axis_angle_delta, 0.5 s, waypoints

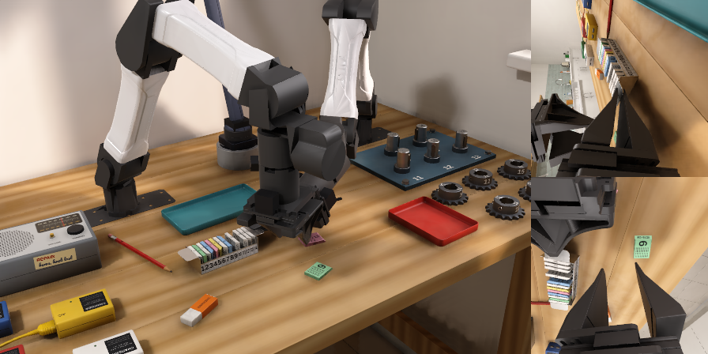R 412 -139 863, 0 1 -100, 87 49 1, 44. L 312 -148 831, 26 -88 -40, -9 39 -92, 6. Camera 1063 -596 1347, -76 48 -44, 54 84 -3

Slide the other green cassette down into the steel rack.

right position: 2.2 2.6 -2.6; rotation: -0.09 0.15 -0.98 9.5
left position: 0.0 0.0 0.0; rotation: 0.40 0.81 0.43 0.2; gripper: 0.3
